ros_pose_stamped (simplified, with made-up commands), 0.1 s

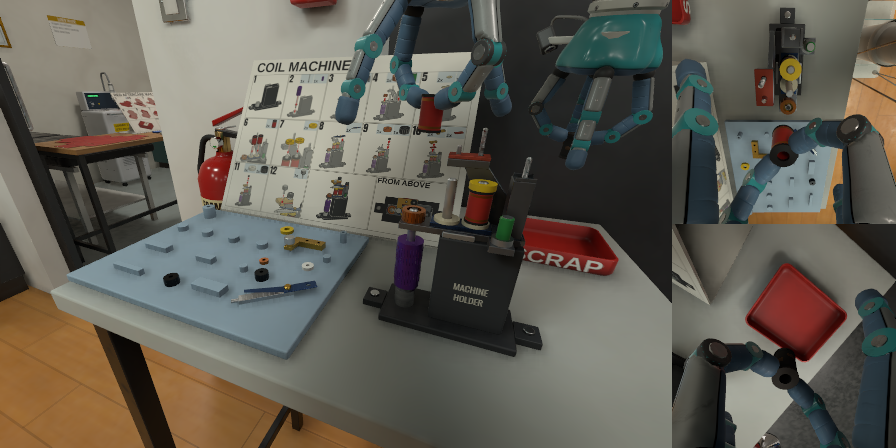R 615 -91 156, 11 3 -99, -19 -98 -5, 14, tips 0 -14 111, 75 0 122, 0 13 111, -80 0 121. L 439 62 200, -1 0 -100, -71 -71 1, 14, tips 0 14 110, 80 0 120, 0 -13 111, -76 0 122. Base. Head 22 24. Camera 163 34 216, 85 34 -41, 37 -93 0
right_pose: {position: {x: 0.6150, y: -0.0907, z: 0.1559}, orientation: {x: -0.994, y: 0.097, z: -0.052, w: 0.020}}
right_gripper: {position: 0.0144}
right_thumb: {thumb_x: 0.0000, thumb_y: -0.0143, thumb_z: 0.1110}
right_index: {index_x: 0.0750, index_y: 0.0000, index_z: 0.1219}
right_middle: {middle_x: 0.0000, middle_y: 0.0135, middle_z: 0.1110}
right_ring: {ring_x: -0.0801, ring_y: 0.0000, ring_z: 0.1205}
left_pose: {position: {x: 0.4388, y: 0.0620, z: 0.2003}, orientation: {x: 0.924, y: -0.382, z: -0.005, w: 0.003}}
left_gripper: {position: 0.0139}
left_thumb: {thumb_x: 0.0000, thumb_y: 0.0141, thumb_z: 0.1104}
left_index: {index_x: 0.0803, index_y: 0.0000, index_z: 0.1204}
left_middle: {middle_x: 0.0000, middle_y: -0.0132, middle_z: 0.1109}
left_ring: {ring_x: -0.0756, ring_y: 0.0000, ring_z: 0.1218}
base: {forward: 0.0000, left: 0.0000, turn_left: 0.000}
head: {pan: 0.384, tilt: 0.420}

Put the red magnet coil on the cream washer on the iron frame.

right_pose: {position: {x: 0.6249, y: -0.0967, z: 0.1077}, orientation: {x: -0.996, y: 0.057, z: -0.062, w: 0.020}}
right_gripper: {position: 0.0001}
right_thumb: {thumb_x: 0.0000, thumb_y: -0.0104, thumb_z: 0.1087}
right_index: {index_x: 0.0759, index_y: 0.0000, index_z: 0.1218}
right_middle: {middle_x: 0.0000, middle_y: 0.0074, middle_z: 0.1068}
right_ring: {ring_x: -0.0840, ring_y: 0.0000, ring_z: 0.1176}
left_pose: {position: {x: 0.4318, y: 0.0417, z: 0.1823}, orientation: {x: 0.926, y: -0.377, z: -0.004, w: 0.006}}
left_gripper: {position: 0.0000}
left_thumb: {thumb_x: 0.0000, thumb_y: 0.0109, thumb_z: 0.1084}
left_index: {index_x: 0.0842, index_y: 0.0000, index_z: 0.1173}
left_middle: {middle_x: 0.0000, middle_y: -0.0068, middle_z: 0.1071}
left_ring: {ring_x: -0.0756, ring_y: 0.0000, ring_z: 0.1219}
base: {forward: 0.0001, left: 0.0000, turn_left: 0.000}
